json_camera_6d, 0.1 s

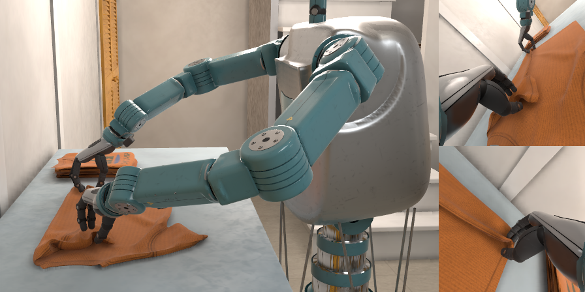R -349 110 1530, -6 98 21, -99 -4 -10, 27, tips 15 26 124, 21 68 125, 4 68 125. L -258 175 1172, -28 81 51, 58 57 -59, 27, tips 15 -26 124, 21 -67 125, 4 -68 125. Base. Camera 1247, 1 -98 -22
{"right": {"position": [-0.349, 0.110, 1.530], "rotation": [0.087, 0.219, -0.972, -0.995, -0.036, -0.097], "gripper": 0.027, "thumb": [0.015, 0.026, 0.124], "index": [0.021, 0.068, 0.125], "middle": [0.004, 0.068, 0.125]}, "left": {"position": [-0.258, 0.175, 1.172], "rotation": [0.767, -0.131, 0.628, 0.577, 0.568, -0.587], "gripper": 0.027, "thumb": [0.015, -0.026, 0.124], "index": [0.021, -0.067, 0.125], "middle": [0.004, -0.068, 0.125]}, "base": [0.000, 0.000, 0.000]}

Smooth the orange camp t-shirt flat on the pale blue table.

{"right": {"position": [-0.347, 0.110, 1.530], "rotation": [0.087, 0.219, -0.972, -0.995, -0.035, -0.097], "gripper": 0.037, "thumb": [0.015, 0.019, 0.124], "index": [0.021, 0.075, 0.125], "middle": [0.004, 0.075, 0.125]}, "left": {"position": [-0.257, 0.176, 1.170], "rotation": [0.767, -0.131, 0.628, 0.578, 0.568, -0.587], "gripper": 0.036, "thumb": [0.015, -0.019, 0.124], "index": [0.021, -0.074, 0.125], "middle": [0.004, -0.075, 0.125]}, "base": [0.000, 0.000, 0.000]}
